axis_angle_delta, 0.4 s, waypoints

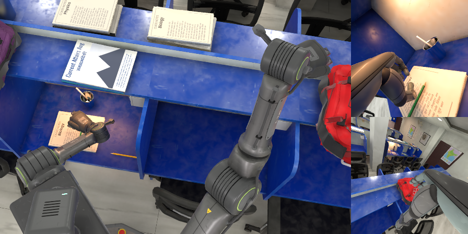R 745 -8 1763, 13 15 -98, 99 -11 11, 114, tips 18 -13 147, 25 124 148, 5 125 149, -15 125 145, -33 123 122. L 284 632 834, -22 29 -93, 14 -94 -32, 12, tips 21 -35 128, 21 -77 130, 7 -52 88, -12 -48 79, -25 -46 71. Camera 166 -240 2563, 28 33 -90, 81 -59 4

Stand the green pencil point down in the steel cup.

right position: 0.0 0.0 0.0; thumb: 0.0 0.0 0.0; index: 0.0 0.0 0.0; middle: 0.0 0.0 0.0; ring: 0.0 0.0 0.0
left position: -4.1 -4.2 -3.1; rotation: -0.09 -0.65 0.75 29.9; gripper: 1.2; thumb: 0.0 0.0 0.0; index: 0.0 0.0 0.0; middle: 0.0 0.0 -0.1; ring: 0.0 0.0 -0.1; little: 0.0 0.0 -0.1
